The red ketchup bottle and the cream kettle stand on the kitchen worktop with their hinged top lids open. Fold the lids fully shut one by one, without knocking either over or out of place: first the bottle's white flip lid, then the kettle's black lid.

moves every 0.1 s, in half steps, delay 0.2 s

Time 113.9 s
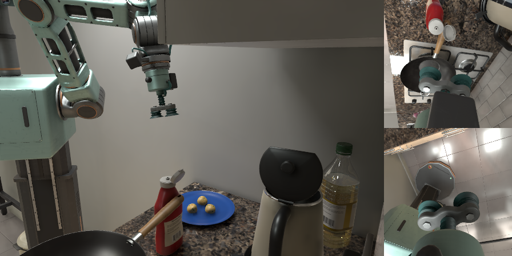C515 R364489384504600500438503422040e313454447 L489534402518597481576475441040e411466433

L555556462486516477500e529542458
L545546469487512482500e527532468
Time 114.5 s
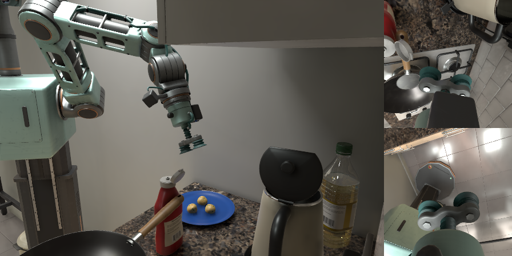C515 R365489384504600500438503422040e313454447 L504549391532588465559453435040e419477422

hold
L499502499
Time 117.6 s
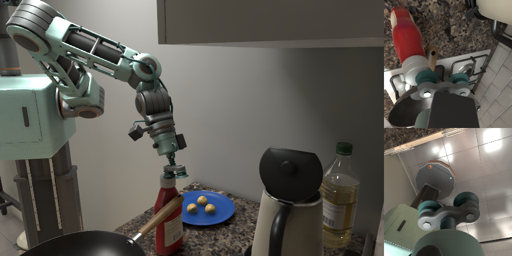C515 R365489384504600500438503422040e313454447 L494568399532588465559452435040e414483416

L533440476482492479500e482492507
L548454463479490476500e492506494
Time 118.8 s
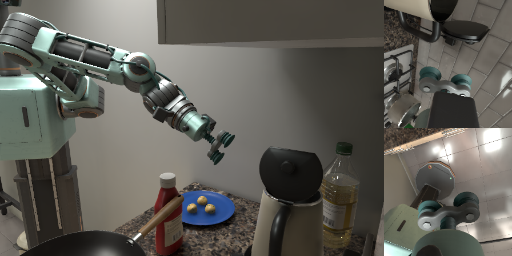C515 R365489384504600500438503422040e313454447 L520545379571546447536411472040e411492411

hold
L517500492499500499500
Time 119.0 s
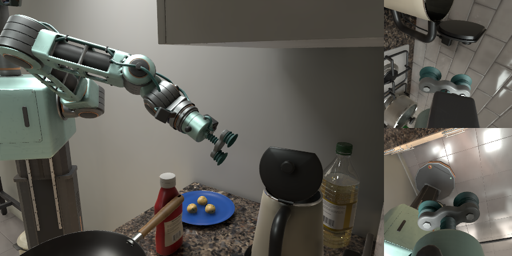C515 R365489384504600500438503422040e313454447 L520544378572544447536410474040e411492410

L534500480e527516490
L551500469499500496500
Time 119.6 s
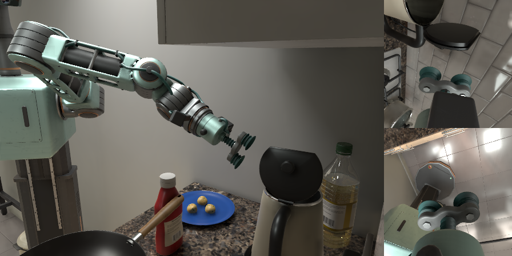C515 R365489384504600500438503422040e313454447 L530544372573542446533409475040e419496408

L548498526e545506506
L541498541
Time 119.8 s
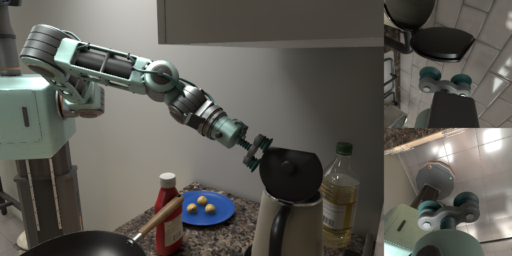C515 R365489384504600500438503422040e313454447 L537545369574540446532408476040e426498408

L538502547501500501500
L539510548503500503500
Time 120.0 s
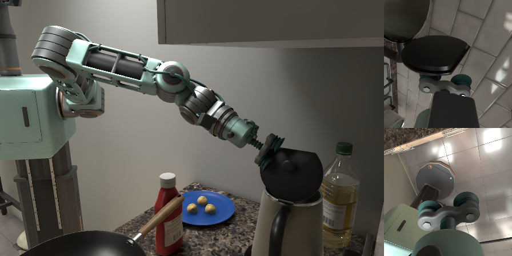C515 R365489384504600500438503422040e313454447 L543544372574539445532408477040e431498409

L539518545
L538528541503502503500e547512510
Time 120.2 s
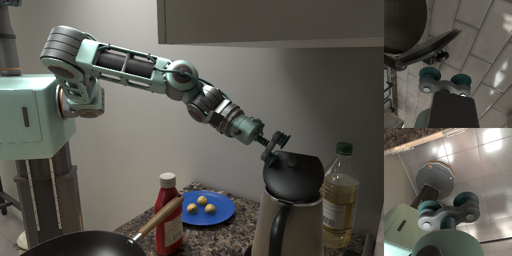C515 R364489384504600500438503422040e313454447 L547545377574540446532408476040e435498410

L534534537e544518507
L527538530501500504500e537520506
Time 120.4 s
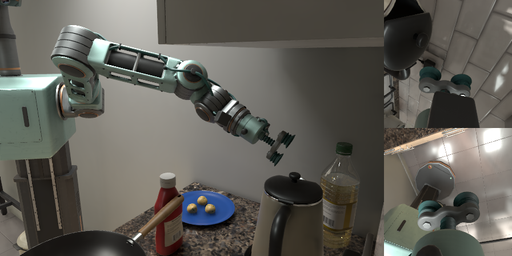C515 R364489384504600500438503422040e313454447 L551546381573541446533409476040e440498412

L518538521
L510534513
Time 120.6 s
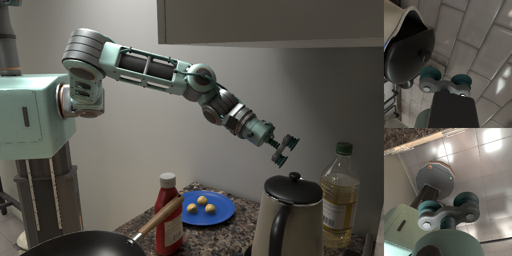C515 R365489384504600500438503422040e313454447 L555550385573542446534409474040e445500413

L504530507
L501528504
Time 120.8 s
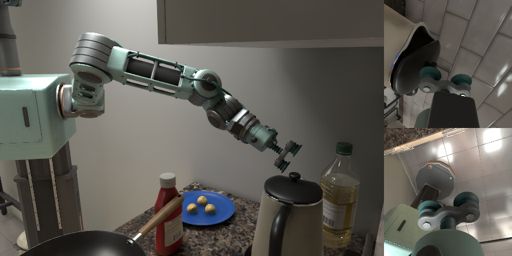C515 R365489384504600500438503422040e313454447 L557554388572544446535410474040e448502413

L500528503
L503532503
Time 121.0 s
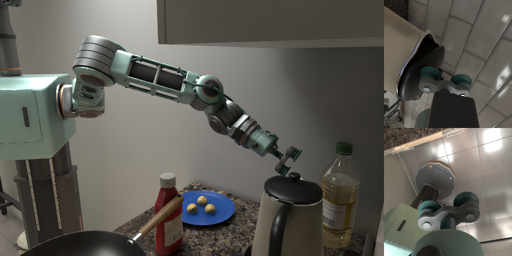C515 R365489384504600500438503422040e313454447 L558557389572543446535410474040e449503413

L504538501
L504540501
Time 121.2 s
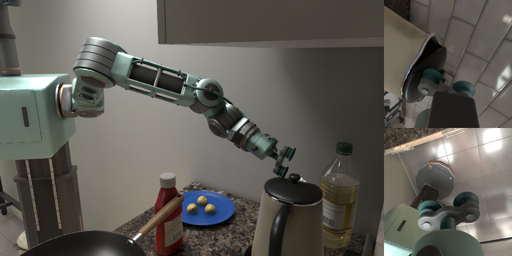C515 R364489384504600500438503422040e313454447 L557559389572543446534410474040e450504413

hold
hold
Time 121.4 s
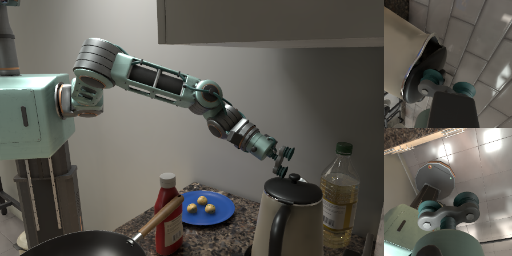C515 R363489384505600500438503422040e313454447 L557559389573542446533409475040e451505413

L503526503e497510494
L503510503501498504500e493502496
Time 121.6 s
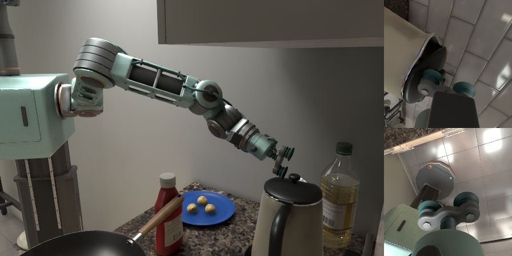C515 R363489385505600500438503422040e313454447 L557559389573542446533409474040e451505413

R510500496 L501488504
L496468504501500501500
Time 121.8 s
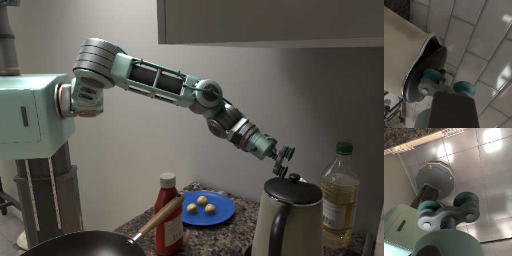C515 R363489384505600500438503422040e313454447 L557559389572543446534410474040e450505413

L469458503507504507500
L435464505514506514500e456460501
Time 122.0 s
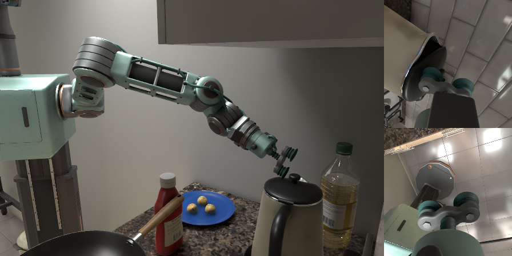C515 R365489384504600500438503422040e313454447 L557557389572545447536410474040e449504413

L411474504518508518500e443462497
L400486501520510523500e441462500
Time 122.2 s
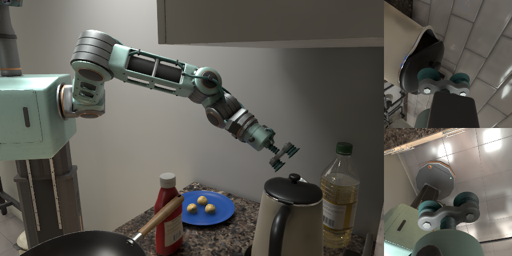C515 R365489384504600500438503422040e313454447 L554553390569549447539413470040e447500414

L398494499522510526500e441462502
L401496502524512527500e443466505
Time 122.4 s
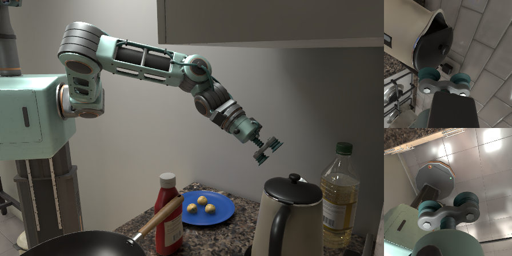C515 R364489384504600500438503422040e313454447 L543551390564557449543418463040e441496413

L400494504524512527500e445468507
L398494505522510526500e446472508
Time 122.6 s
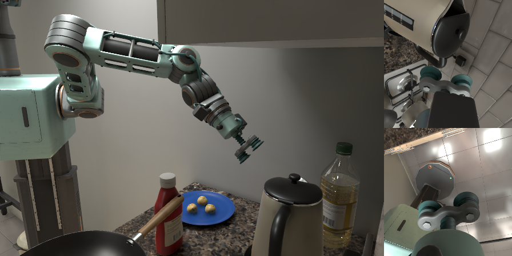C515 R364489384504600500438503422040e313454447 L533551390557566452549425455040e435492413

L401494502522510526500e449476508
L409494502521510524500e458480508
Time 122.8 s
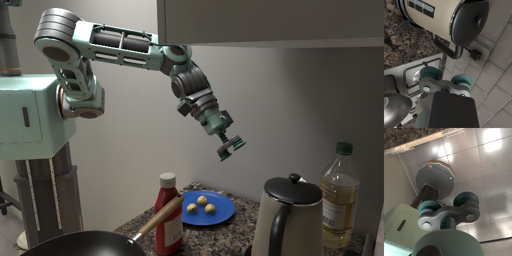C515 R365489384504600500438503422040e313454447 L523550391549575455554434447040e429489414

L434496501515508518500
L456500501510504513500
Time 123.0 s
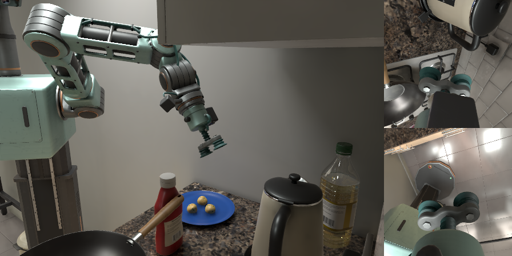C515 R364489384504600500438503422040e313454447 L512549391541582460557443441040e423486415

L479500501
L494500500503502503500
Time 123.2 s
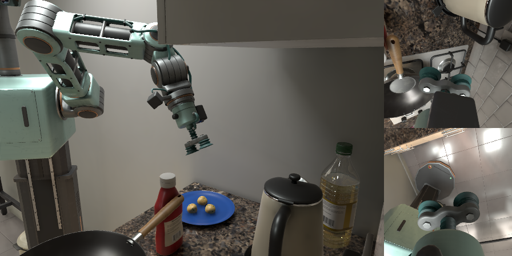C515 R364489384504600500438503422040e313454447 L506549391535586463559449437040e419484415

hold
L500500500
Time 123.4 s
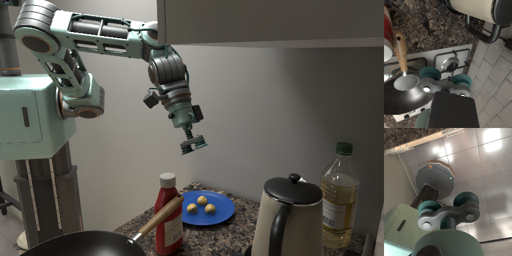C515 R364489384504600500438503422040e313454447 L504549392533587464559451436040e418484416

hold
hold
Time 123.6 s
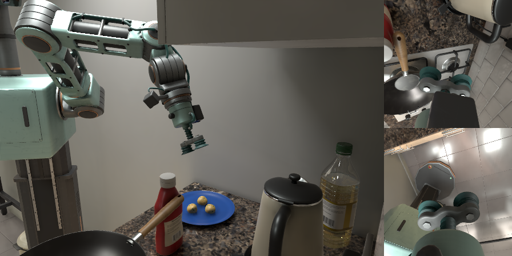C515 R364489384504600500438503422040e313454447 L504549391533588464559452435040e418484416

hold
hold
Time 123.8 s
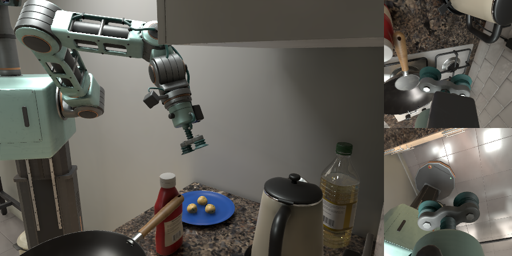C515 R364489384504600500438503422040e313454447 L504549391533588464559452435040e418484416

hold
hold
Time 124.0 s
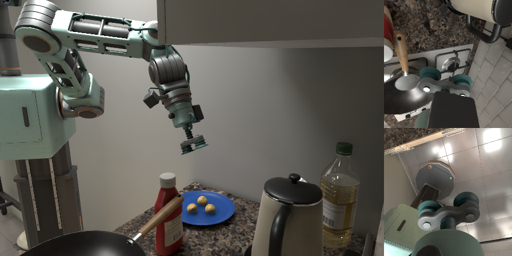C515 R364489384504600500438503422040e313454447 L504549391533588464559452435040e418484416

hold
hold
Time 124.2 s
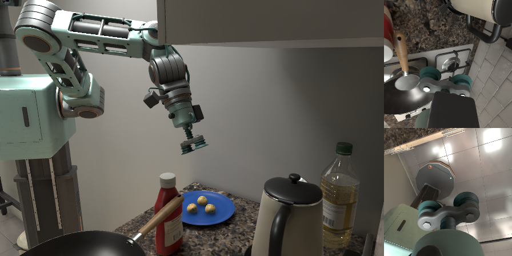C515 R364489384504600500438503422040e313454447 L504549391533588464559452435040e418484416

done
